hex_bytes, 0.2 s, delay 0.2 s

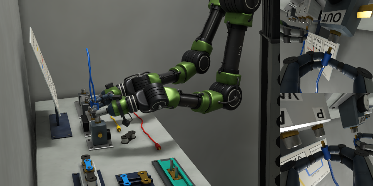R -219 530 1714, -66 8 -74, 72 -21 -66, 9, tips 0 -13 127, 12 12 130, -12 14 130. L -192 498 1594, -83 10 54, -51 25 -83, 7, tips 0 11 126, 12 -13 130, -12 -13 130. Base. Camera 648, -2 28 96, 100 6 0

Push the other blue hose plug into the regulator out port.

800800800800800800FFF80080080080080080D800800800800800800800800800FFF800800800800800800800800800800800800
